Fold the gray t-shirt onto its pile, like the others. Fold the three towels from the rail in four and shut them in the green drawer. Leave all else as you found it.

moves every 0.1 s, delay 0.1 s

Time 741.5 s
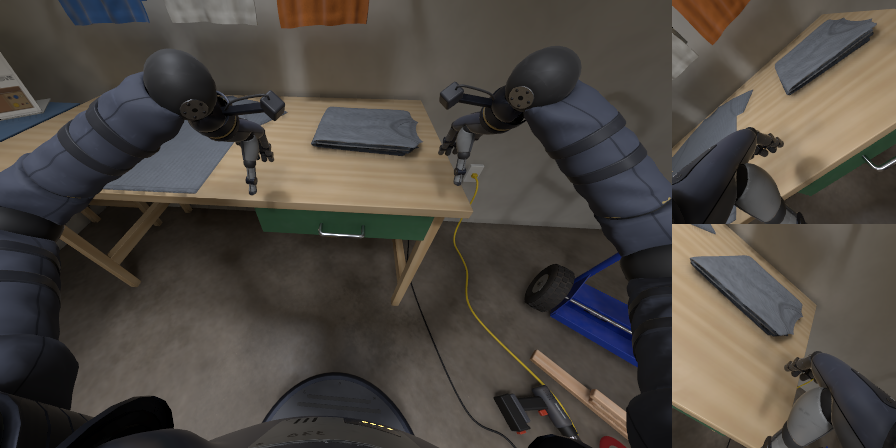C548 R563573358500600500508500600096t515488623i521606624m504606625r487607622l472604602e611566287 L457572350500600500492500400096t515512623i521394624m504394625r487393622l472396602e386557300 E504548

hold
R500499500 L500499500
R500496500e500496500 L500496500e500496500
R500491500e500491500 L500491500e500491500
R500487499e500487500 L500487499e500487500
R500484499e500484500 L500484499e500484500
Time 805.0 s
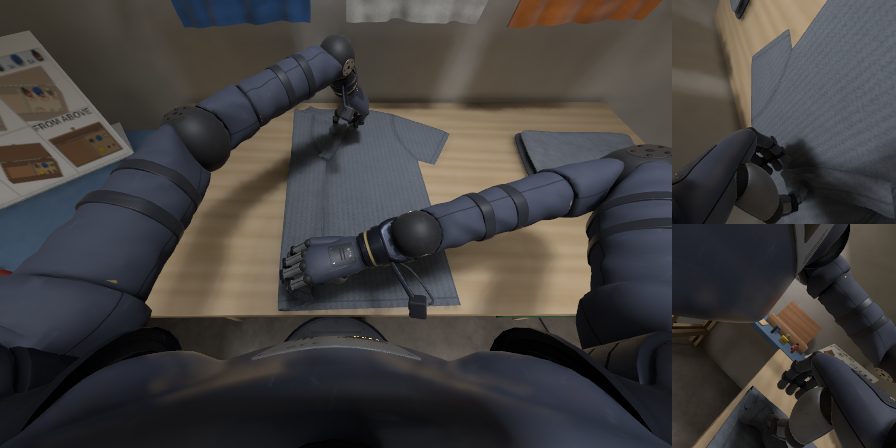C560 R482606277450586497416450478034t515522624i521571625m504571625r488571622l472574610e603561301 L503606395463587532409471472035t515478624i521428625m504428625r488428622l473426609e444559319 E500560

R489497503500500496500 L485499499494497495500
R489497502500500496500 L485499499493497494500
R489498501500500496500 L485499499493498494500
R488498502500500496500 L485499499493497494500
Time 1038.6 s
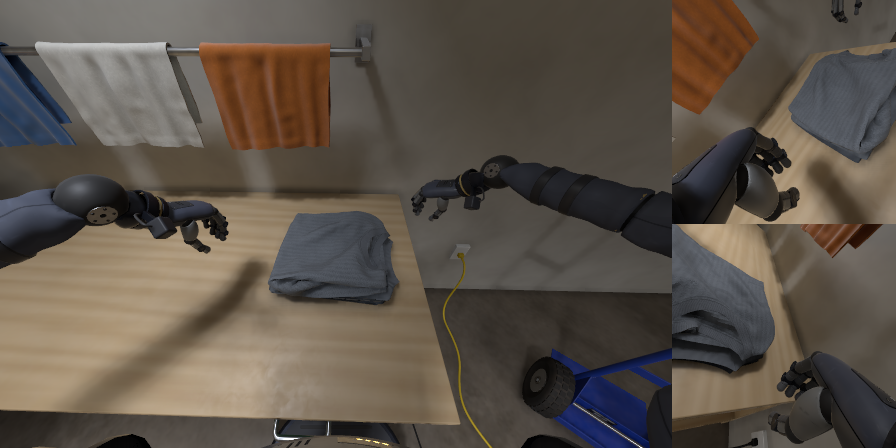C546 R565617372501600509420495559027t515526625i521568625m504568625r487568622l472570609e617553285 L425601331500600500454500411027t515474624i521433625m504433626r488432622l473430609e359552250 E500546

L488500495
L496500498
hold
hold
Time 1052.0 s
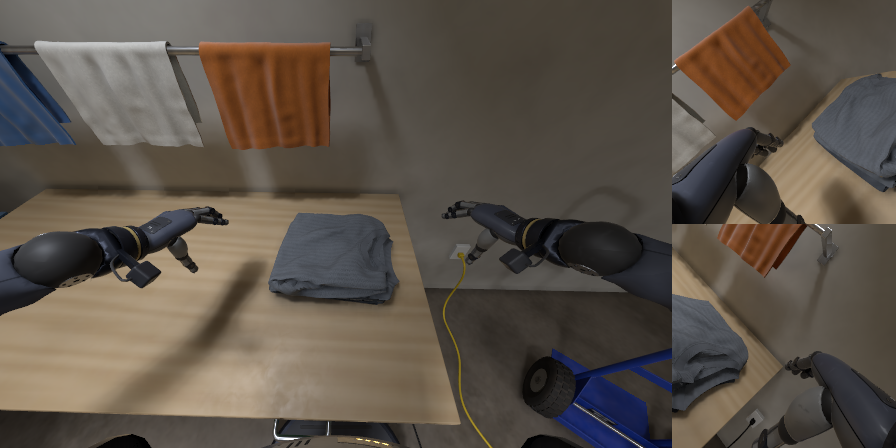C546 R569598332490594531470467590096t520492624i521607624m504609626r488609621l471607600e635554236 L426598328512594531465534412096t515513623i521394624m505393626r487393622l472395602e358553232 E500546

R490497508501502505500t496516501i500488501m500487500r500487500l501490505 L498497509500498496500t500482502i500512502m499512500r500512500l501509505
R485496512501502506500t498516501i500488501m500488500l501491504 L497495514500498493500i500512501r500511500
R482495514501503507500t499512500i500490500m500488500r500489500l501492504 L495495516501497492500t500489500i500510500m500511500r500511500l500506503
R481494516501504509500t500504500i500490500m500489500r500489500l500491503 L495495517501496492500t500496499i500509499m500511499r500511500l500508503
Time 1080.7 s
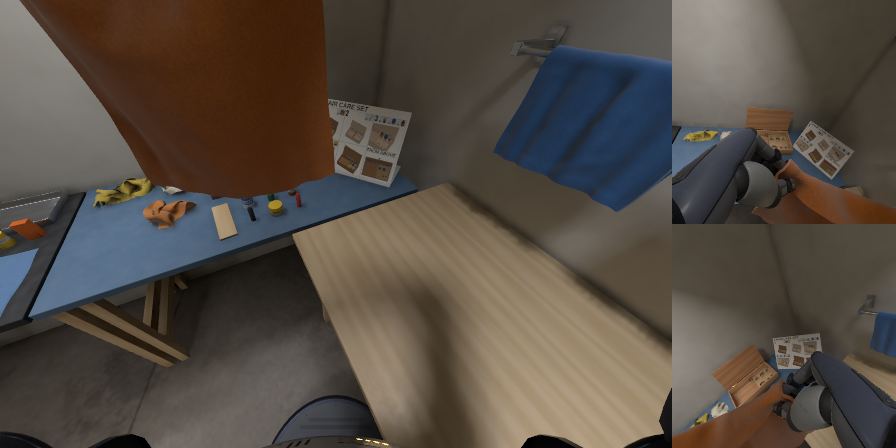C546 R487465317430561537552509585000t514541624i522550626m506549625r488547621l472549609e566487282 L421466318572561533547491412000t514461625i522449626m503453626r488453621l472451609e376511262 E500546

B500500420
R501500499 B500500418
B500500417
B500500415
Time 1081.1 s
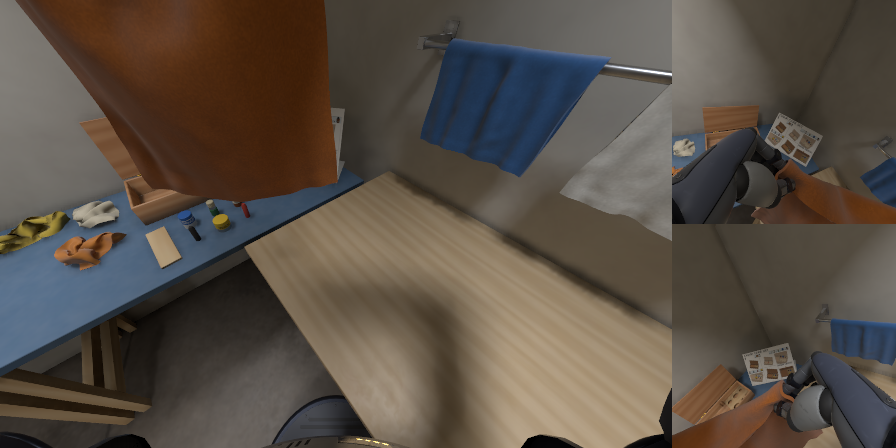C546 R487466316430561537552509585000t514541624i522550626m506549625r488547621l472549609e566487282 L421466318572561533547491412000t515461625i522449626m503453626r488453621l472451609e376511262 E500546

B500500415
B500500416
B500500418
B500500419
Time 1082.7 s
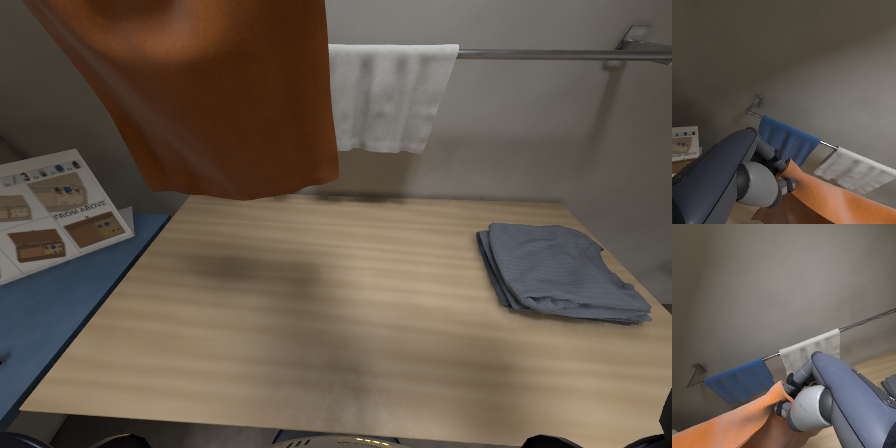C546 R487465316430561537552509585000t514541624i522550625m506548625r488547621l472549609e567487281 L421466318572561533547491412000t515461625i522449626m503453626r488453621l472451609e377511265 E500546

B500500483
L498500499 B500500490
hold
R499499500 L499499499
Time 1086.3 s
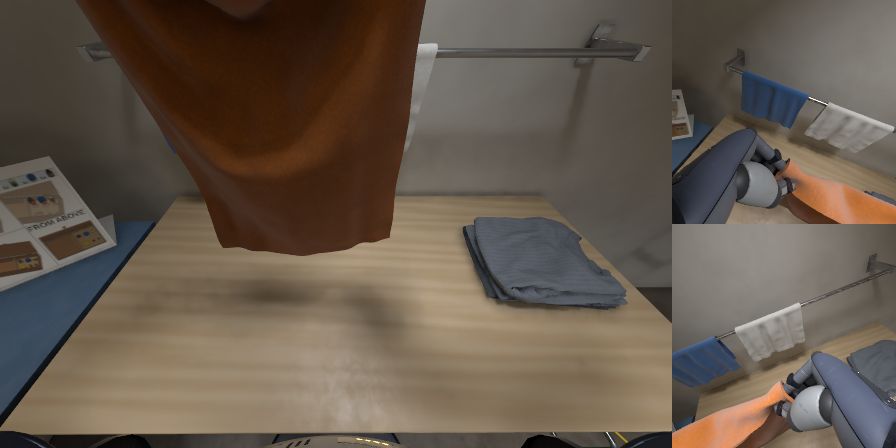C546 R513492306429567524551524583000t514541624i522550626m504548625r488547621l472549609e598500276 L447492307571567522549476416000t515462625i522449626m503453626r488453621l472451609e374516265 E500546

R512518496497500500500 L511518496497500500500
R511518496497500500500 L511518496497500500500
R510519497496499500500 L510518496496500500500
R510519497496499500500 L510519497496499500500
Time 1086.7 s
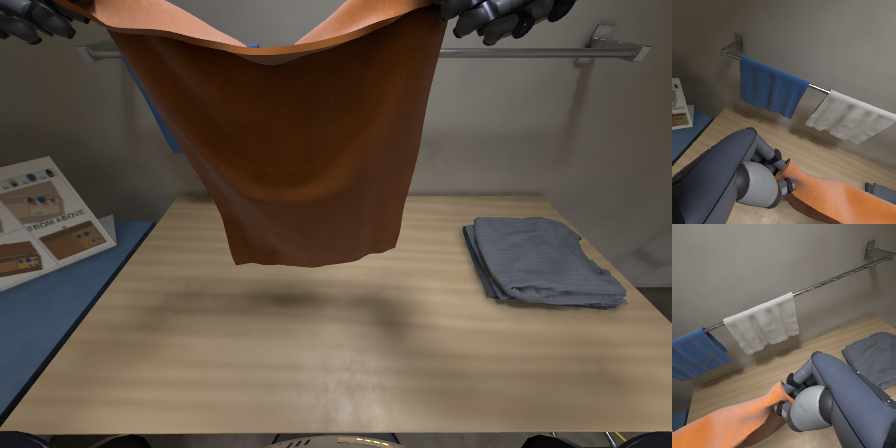C546 R518500305429567521551528581000t514541624i522550626m504548624r488547621l472549609e604505276 L451500305571567519549472417000t515461625i522449626m503453626r488453621l472451609e373518266 E500546

R510520497496500500500 L509520497497499500500
R509520497497500499500 L509520497497500501500e498503499
R508521497497499499500 L508520497496500501500e497503498
R508521498496500500500 L507521497496500500500
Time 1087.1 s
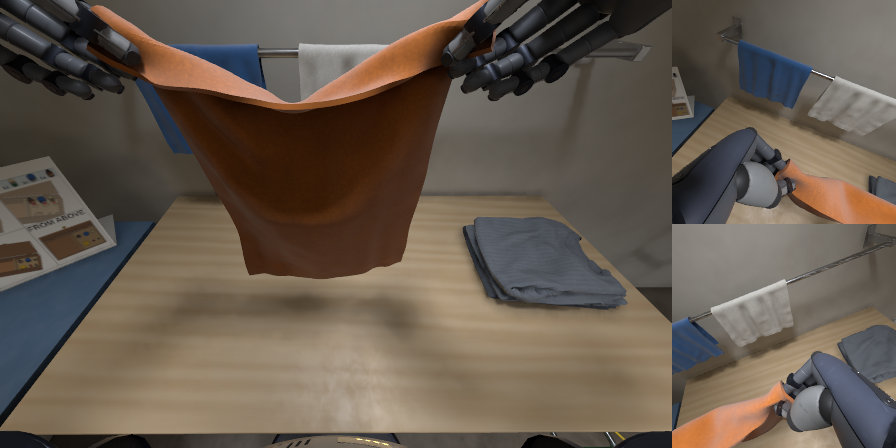C546 R522509303429569517550532580000t514541624i522550626m504548624r488547621l472549609e610511275 L455509304571569516550468419000t515461625i522450626m503453626r488453621l472451609e373519266 E500546

R508522498496500500500 L508522498496500500500
R508524498496500500500e512513494 L508524499496500500500
R508525499496500500500e512513493 L507525499496500500500
R507525498496500500500 L507525498497500500500
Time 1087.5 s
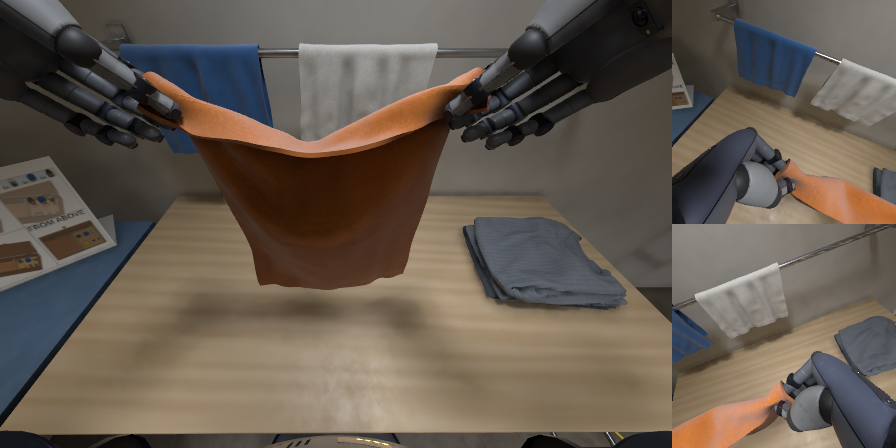C546 R525519302429569513550537578000t514541624i522550626m504548624r488547621l472549609e615517274 L459519303571570512550463422000t515461625i522450626m503453626r488453621l472451609e372521266 E500546

R506525498496500500500 L506526498497501500500
R506526499496500499500 L505526498496500500500
R505526499496500499500 L504525499496500500500
R503524499497500500500 L503524500496500500500
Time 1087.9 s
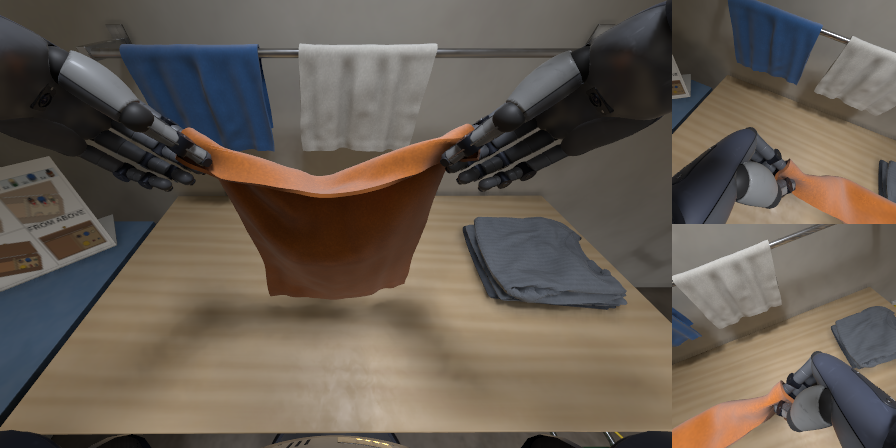C546 R528531302429570508550541576000t514541624i522550626m504547624r488547621l472549609e619523272 L461531302571570508550459424000t515461625i522450626m503453626r488453621l472451609e371525267 E500546

R503523500497500500500 L502523500496500500500
R502522504497500500500 L501522503
R500520506 L500520506499500500500
R500512504 L500512505499500500500
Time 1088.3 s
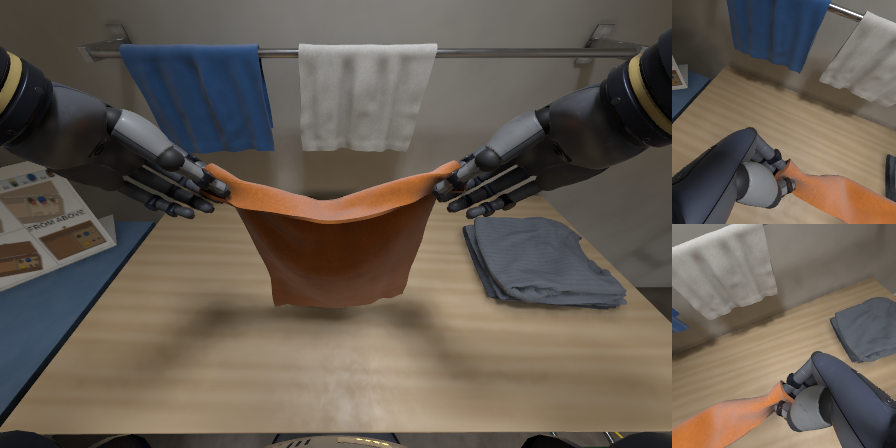C546 R529541303429570506550545574000t514541624i522550626m504547624r488547621l472549609e622529271 L462541303571570505550456425000t515461625i522450626m503453626r488453621l472451609e369529268 E500546

hold
hold
R500499499
hold
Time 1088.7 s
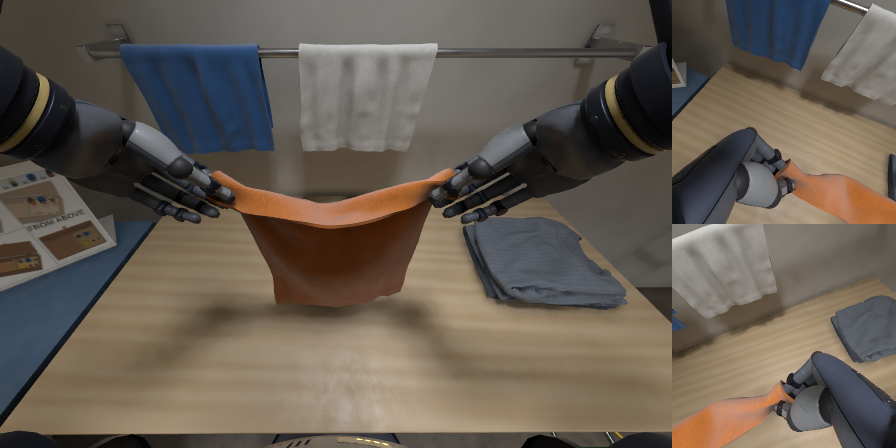C546 R529543303429570505550545574000t514541624i522550626m504547624r488547621l472549609e623531271 L462543303571570505550455426000t515461625i522450626m503453626r488453621l472451609e369530268 E500546

hold
R499500502499500500500 L499500501
hold
L499500500
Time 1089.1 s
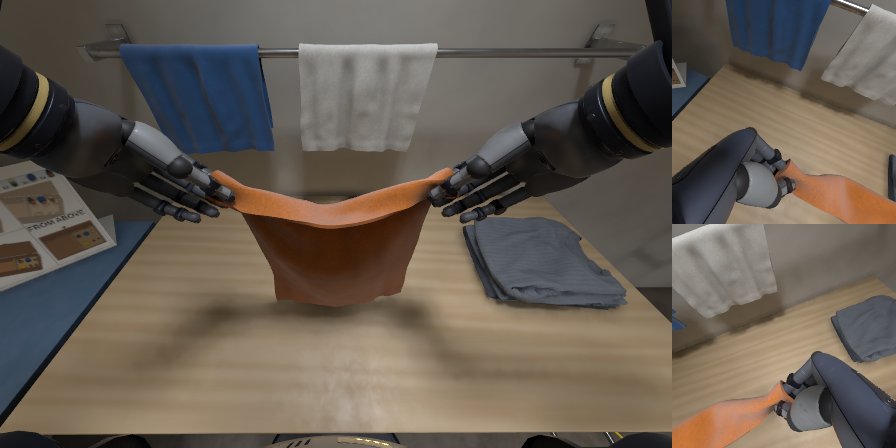C546 R528543303429570505550545574000t514541624i522550626m504547624r488547621l472549609e623530271 L462543303571570505550455426000t515461625i522450626m503453626r488453621l472451609e369530268 E500546

R500500500
hold
hold
R500508507 L501508508
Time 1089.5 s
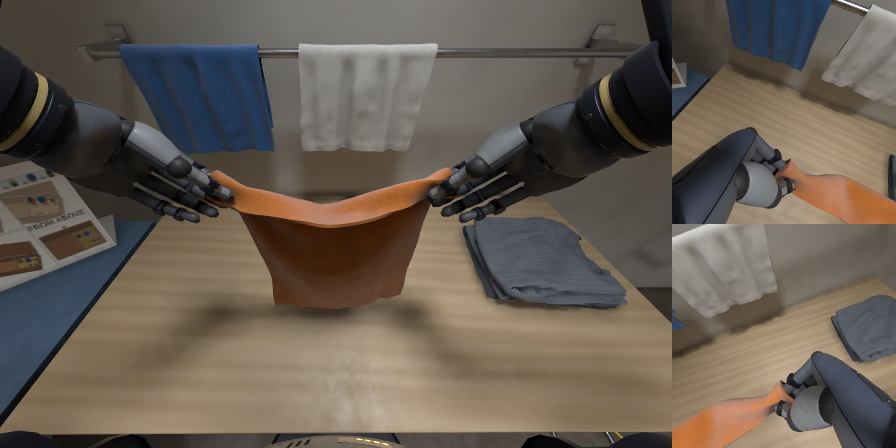C546 R528543304429570505550545574000t514541624i522550626m504547624r488547621l472549609e622530271 L462543304571570505550455426000t515461625i522450626m503453626r488453621l472451609e369530268 E500546

R500516515 L501516516499501500500
R501519520499500500500 L500520521498501500500
R501519522498500500500 L500519522
R500519521 L500519520499500500500
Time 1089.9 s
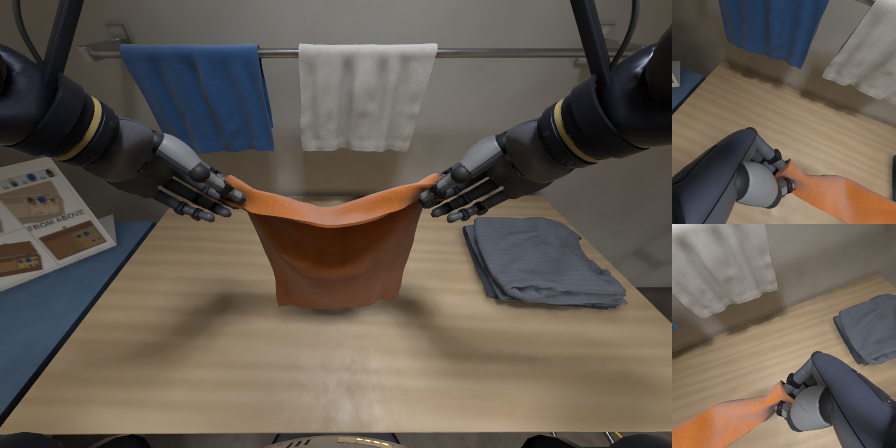C546 R529549310429570504550546574000t514541624i522550626m504547624r488547621l472549609e623534272 L462549310571570503549454426000t515461625i522450626m503453626r488453621l472451609e369533269 E500546

R500518518499500500500e499506503 L500518518499499500500
R500518517 L500518517499499500500
R500518517499501500500 L500518517499500500500
R500518517 L500519517499500500500
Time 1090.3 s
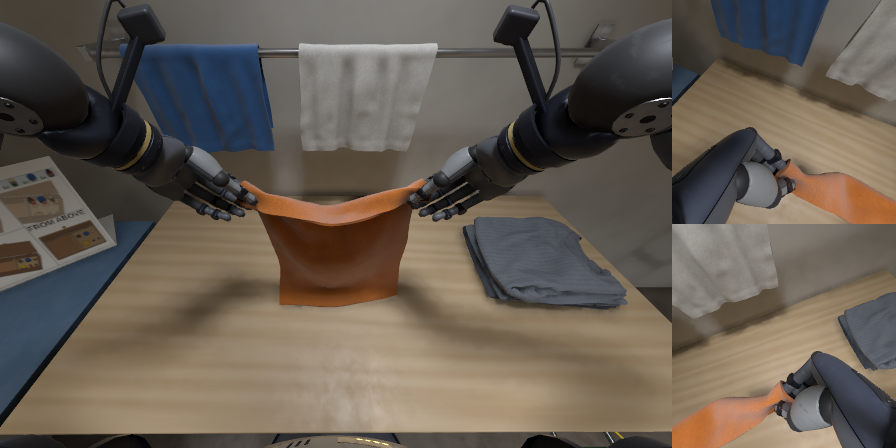C546 R529558319429570503550547573000t514541624i522550626m504547624r488547621l472549609e623537274 L462557319571570502549452427000t515461625i522450626m503453626r488453621l472451609e369537272 E500546

R500518518499500500500 L500518517
R500517517499500500500 L500517517499500500500
R500517516 L500517517
R500517517 L500517517
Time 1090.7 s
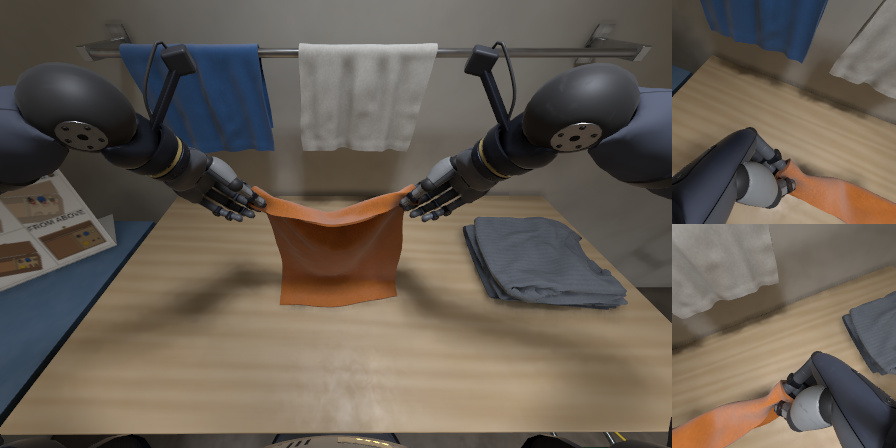C546 R529565326429570501550549572000t514541624i522550626m504547624r488547621l472549609e622541277 L463565326571570500549451428000t515461625i522450626m503453626r488453621l472451609e370540275 E500546

R500517517499500500500 L500517516499499500500
R500516516 L499517516
R501516516499501500500 L500517516499500500500
R500516516499501500500 L500516516
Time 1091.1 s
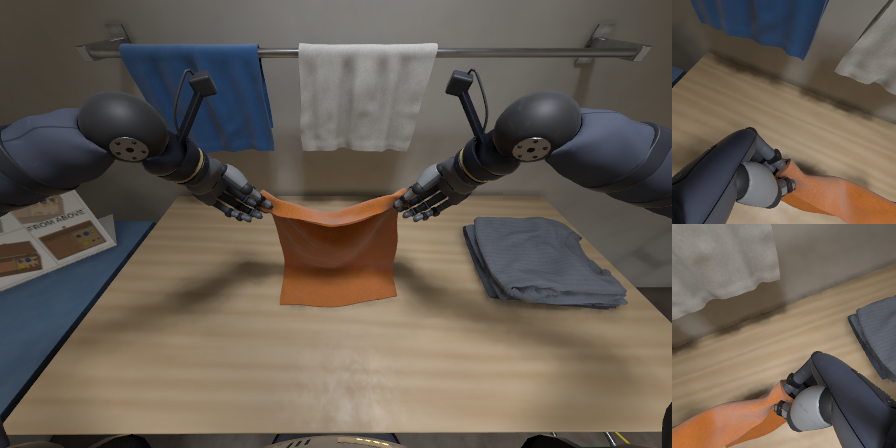C546 R529573333429570500550549571000t514541624i522550626m504547624r488547621l472549609e621544279 L462573333571570500549450429000t515461625i522450626m503453626r488453621l472451609e371544277 E500546

R500516516 L500515516
R500515516 L500515516499500500500
R500515515499500500500 L500515515e504502506
R500515515 L500515515
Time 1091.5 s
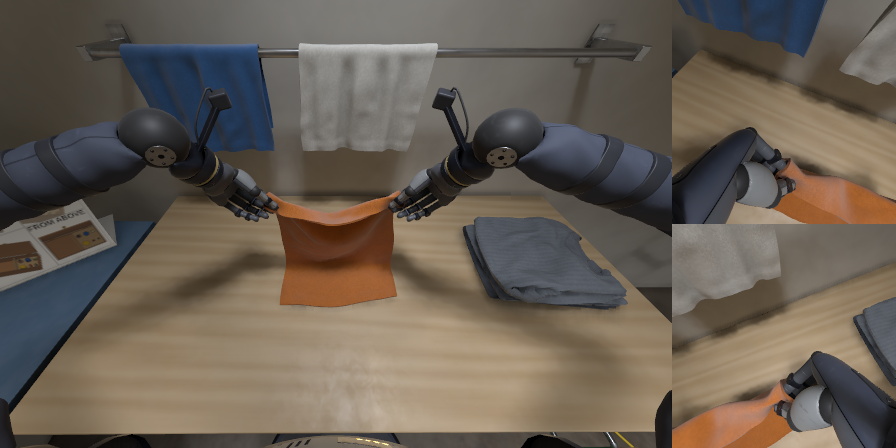C546 R529580340429570500550550571000t514541624i522550626m504547624r488547621l472549609e619548282 L463580340571570498549449429000t515461625i522450626m503453625r488453621l472451609e373546281 E500546

R500514515499500500500e497502505 L500514515499499500500
R500514515 L500514514
R500514515 L500514514
R500514514499501500500 L500514514499500500500
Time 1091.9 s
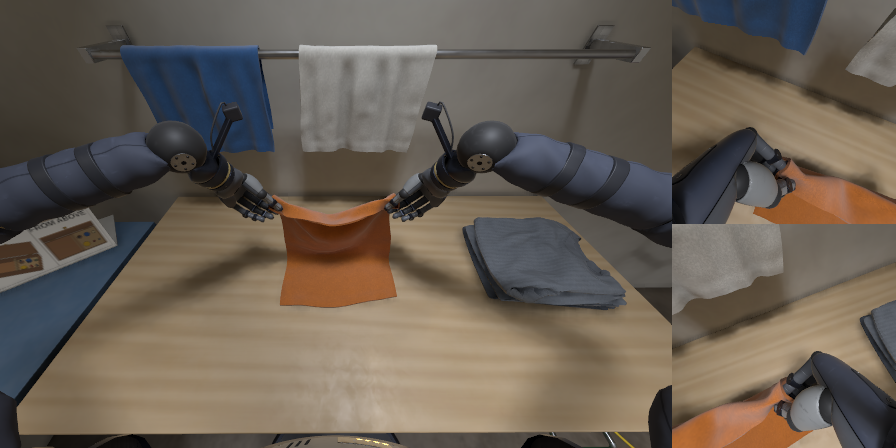C546 R529587347429570499550551570000t514541624i522550626m504547624r488547621l472549609e617550285 L463587347571570498549448430000t515461625i522450626m503453625r488453621l472451609e375548284 E500546

R500512514 L500513515
R501512513499500500500 L500512514
R501512513 L500512513
R500512513 L500512512499500500500
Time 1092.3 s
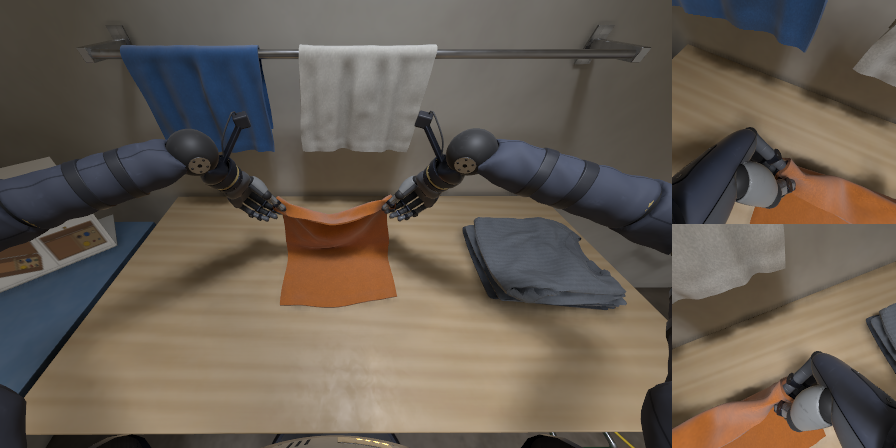C546 R529592353429570498550552569000t514541624i522550626m504547624r488547621l472549609e615552287 L463593353571570497549448430000t515461625i522450626m503453625r488453621l472451609e377551287 E500546

R500512513 L499512512
R500511513499500500500 L500511513
R500510512 L500511512
R500510511 L500511512499500500500
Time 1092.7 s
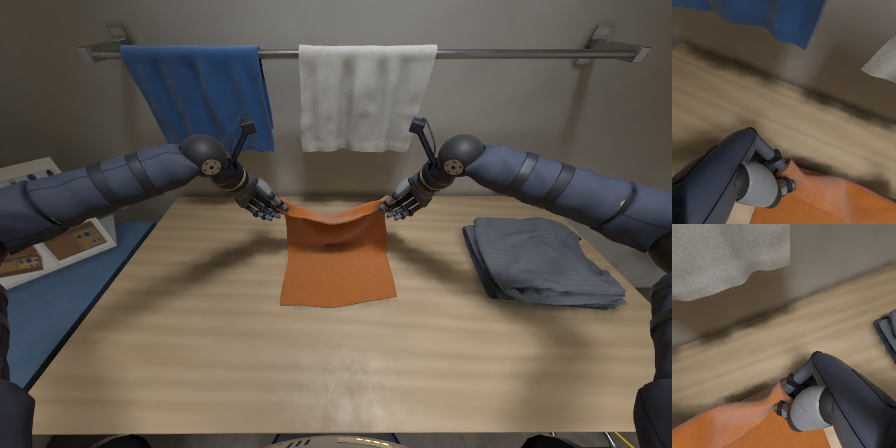C546 R529598359429570497549553569000t514541624i522550626m504547624r488547621l472549609e613555290 L463598359571570496549447431000t515461625i522450626m503453625r488453621l472451609e380553290 E500546

R500510511499501500500 L500510511
R500509511 L500509511
R500509511 L500509511
R500509510 L500508510
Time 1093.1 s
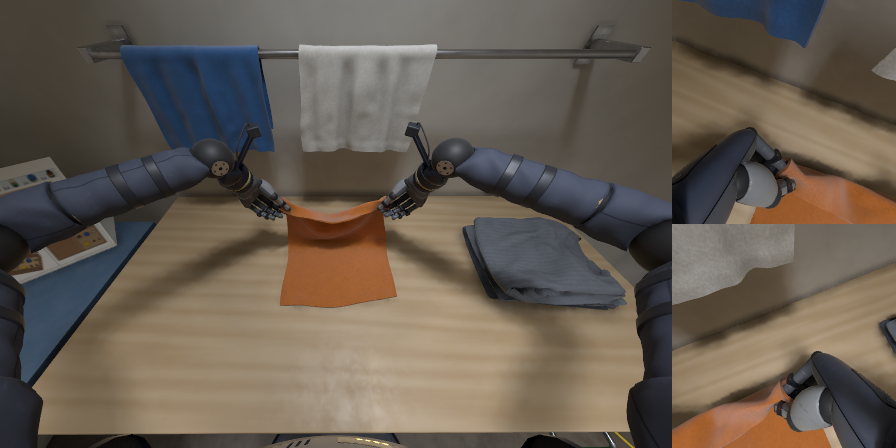C546 R529602364429570497550554568000t514541624i522550626m504547624r488547621l472549609e610557292 L463602364571570495549446431000t515461625i522450626m503453625r488453621l472451609e382555292 E500546

R500508509 L500508509
R500505505 L500505505
L500501501499499500500
R500500500
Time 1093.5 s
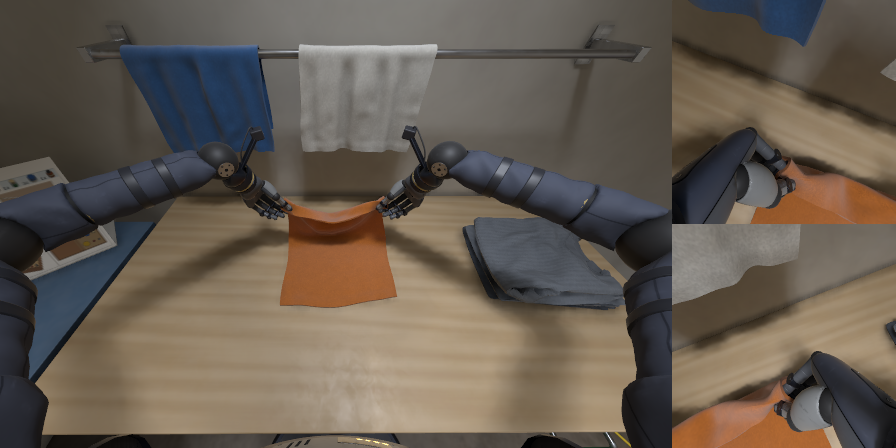C546 R529605367429570497550554568000t514541624i522550626m504547624r488547621l472549609e608558294 L463605367571570495549446432000t515461625i522450626m503453625r488453621l472451609e384557294 E500546

L500499500500500500500
hold
hold
hold
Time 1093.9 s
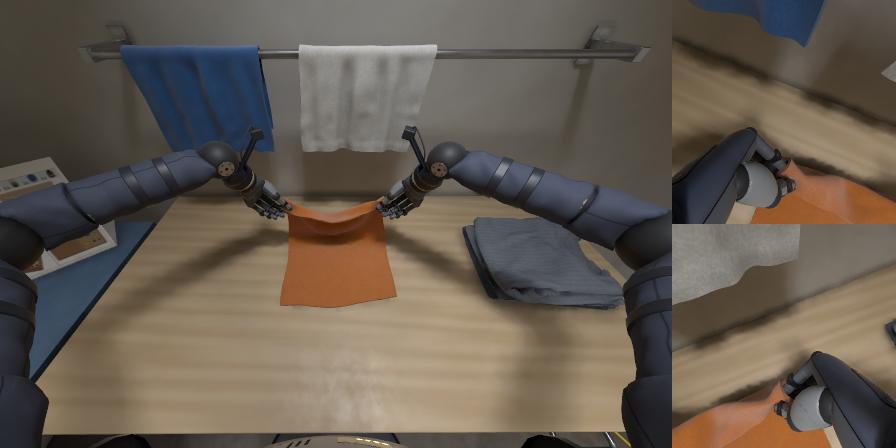C546 R529605367429570497550554568000t514541624i522550626m504547624r488547621l472549609e608559294 L463605367571570495549446432000t515461625i522450626m503453625r488453621l472451609e384557294 E500546

hold
hold
R501501496498499500500 L500502495499500500500
R502504492 L500505491498500500500
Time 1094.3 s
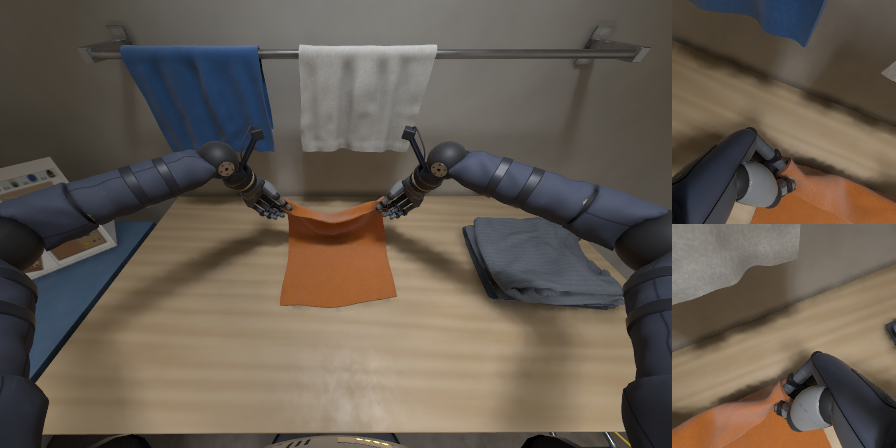C546 R529605367429570496550554568000t514541624i522550626m504547624r488547621l472549609e608559294 L463605367571570495549445432000t515461625i522450626m503453625r488453621l472451609e384557294 E500546

R503506490498499499500e505497496 L500506488498499500500
R503506489497499499500 L500506487498499500500e496499496
R503506489497500500500e504502496 L500506487497499500500e496497496
R503507488497500500500e505505495 L500507486497499500500e496498496
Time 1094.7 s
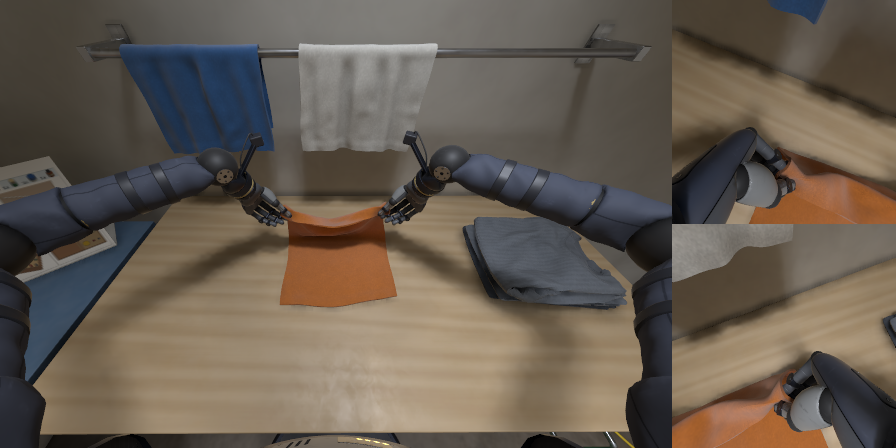C546 R530607363429570493549556566000t514542624i522550626m504547624r488547621l472549609e610558293 L463608362571570494550443435000t515461625i522450626m504453625r488453621l472451609e383558292 E500546

R504509487496499500500 L500509484497499500500
R504508488496499500500 L500508485497500500500
R503510487496499500500 L500510484496500500500
R502511486496498500500 L500511484496499500500
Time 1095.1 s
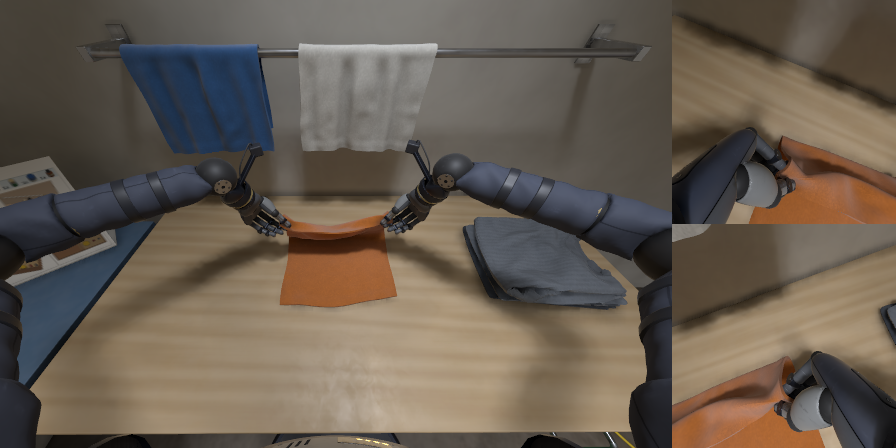C546 R531611357429570488549560564000t514542624i522550626m504547624r488547621l472549609e612559291 L463611355571570491551440438000t515461625i522450626m504453625r488453621l472451609e381557290 E500546

R503511485496498500500 L500511483496499500500
R503511485496499500500 L500511483496499500500
R503512485496499500500 L500512483496499500500
R503512486496499500500 L500513483496499500500
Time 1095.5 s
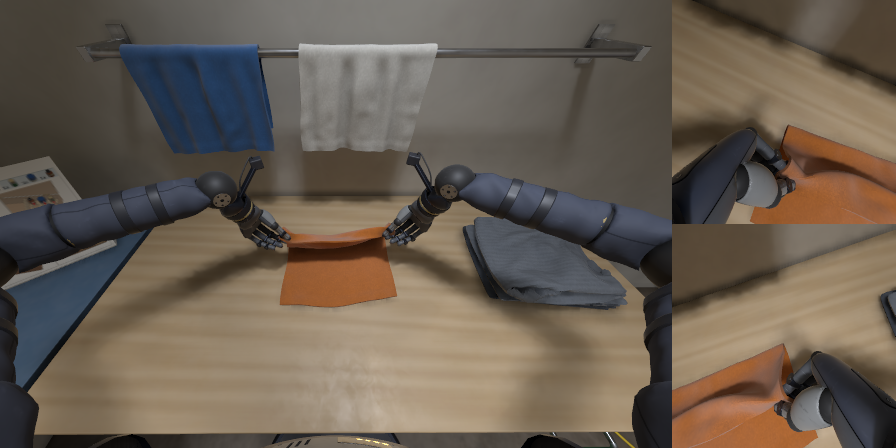C546 R533616350430569483547563561000t514542624i522550626m504547624r488547621l472549609e614561288 L463616348571569488552437442000t515461625i522450626m504453625r488453621l472451609e379559288 E500546

R502512486496499499500 L500513484496499500500
R502513485496499499500 L501513484496499500500
R502514485496499500500 L501513484496500500500
R502514486495500500500 L500513484496500500500
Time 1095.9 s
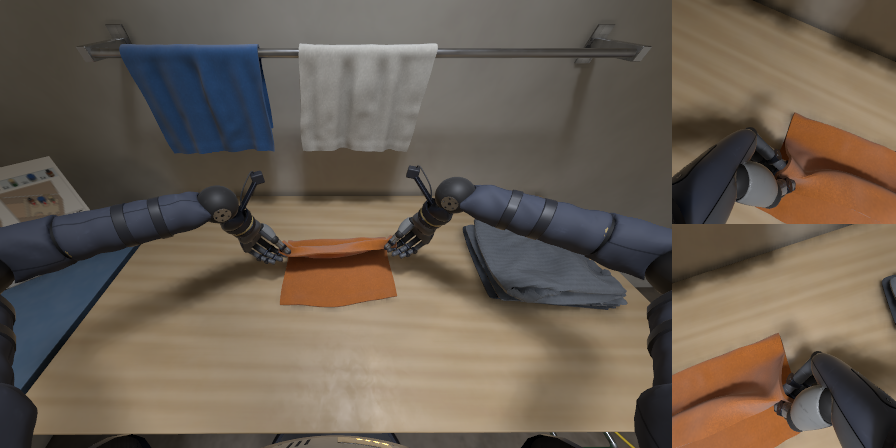C546 R534621344430568478547567558000t514542624i522550626m504547624r488547621l472549609e615563286 L463622340572568485553433447000t515461625i522450626m504454625r488453621l472451609e377561287 E500546

R503514486495500500500 L500514484495500500500
R502514486496499500500e502501497 L501514485495500500500e499502499
R502514487496499500500 L501514486496500500500e500503499
R502513488496500499500 L501514487496499500500e499505498
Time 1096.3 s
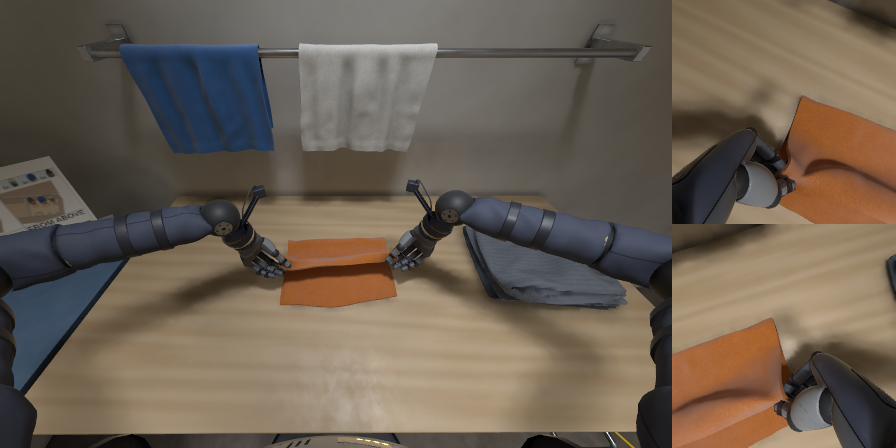C546 R534628338431567473546570554000t514542624i522550626m504547624r488547621l472549609e617564285 L463628334572567481553430452000t515461625i522450626m504454625r488453621l472451609e377563285 E500546

R502513488496500499500 L500514487496499500500e499504498
R501513488496500500500 L500513488497500500500
R501513489496500500500 L501513489497500500500
R501513490496500500500 L501513489496500500500
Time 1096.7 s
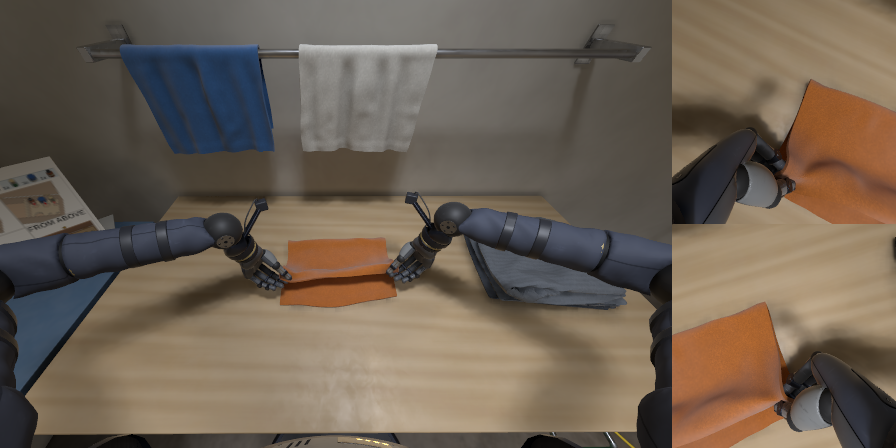C546 R535634332431565469547573550000t514542624i522550626m504547624r488547621l472549609e617566284 L464634328572566478553428456000t515461625i522450626m504454625r488453621l472451609e376565285 E500546

R501512491497499500500 L501511490497500499500
R501511491497499499500 L501511491497500499500
R501509492497500499500 L500510491497500500500
R500509493498500500500 L500509493498500500500
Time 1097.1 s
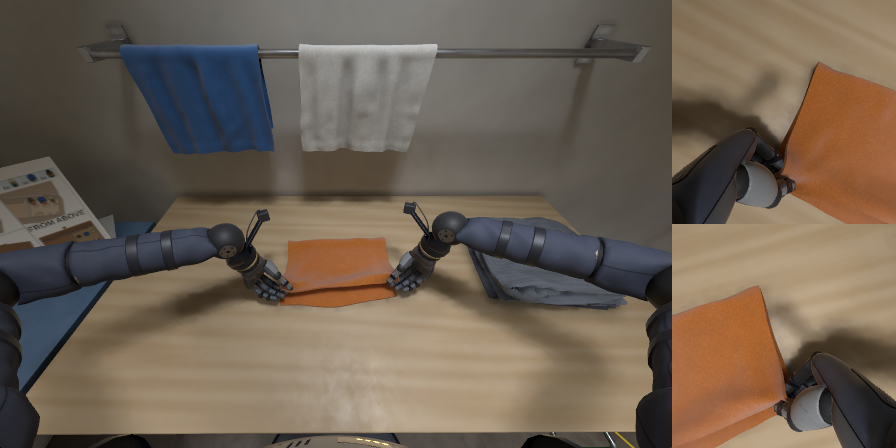C546 R535639328432564465547575546000t514542624i522550626m504547624r488547621l472549609e617568283 L464639324573564475552425460000t515461625i522450626m504454625r488453621l472451609e376567284 E500546

R500506496 L500505496499500500500
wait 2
L500500500
R500500498 L500500498
R500500494 L500500496
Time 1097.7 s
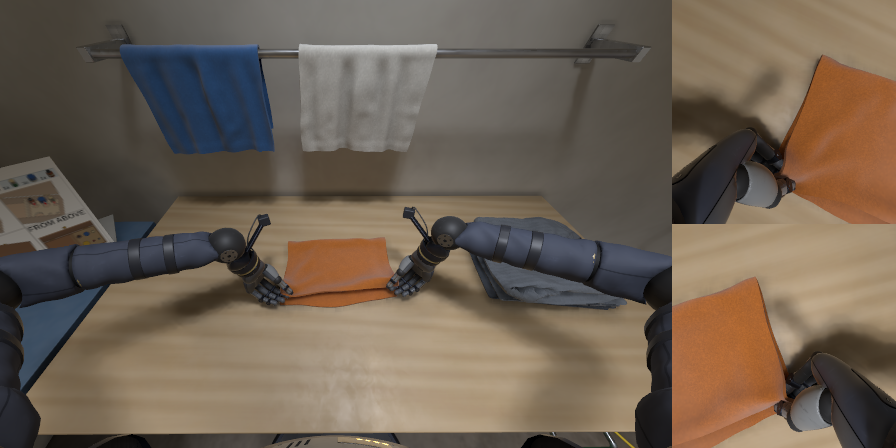C546 R535641327431564465547576546000t514542624i522550626m504547624r488547621l472549609e617569283 L464641322573564474552424461000t515461625i522450626m504454625r488453621l472451609e377568284 E500546

R500500491 L499500493
R499500489 L499500491
R499501489 L499501491
R500501490 L499501493
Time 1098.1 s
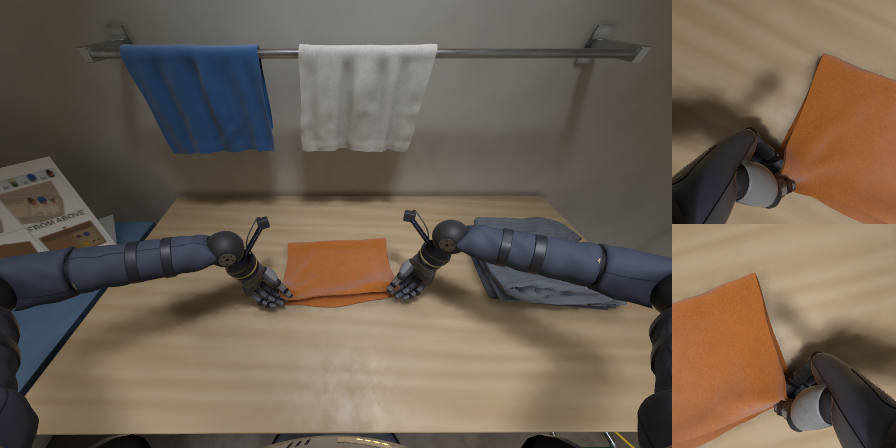C546 R535641323431564465547576546000t514542624i522550626m504547624r488547621l472549609e618569281 L464641319573564474552424461000t515461625i522450626m504454625r488453621l472451609e376569283 E500546

R500501493 L500500495
hold
hold
hold
